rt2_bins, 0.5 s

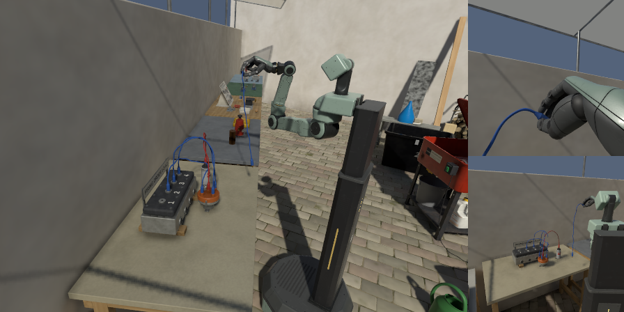R 587 2 672, 53 65 -55, 73 -2 69, 10, tips 20 39 148, 31 68 150, 8 68 150, -14 52 68. Base. Camera -307 1398 870, 51 -76 -40, -82 -57 4

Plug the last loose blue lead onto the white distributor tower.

0 128 128 128 128 128 128 255 128 128 128 128 128 128 128 128 128 128 128 128 128 128 128
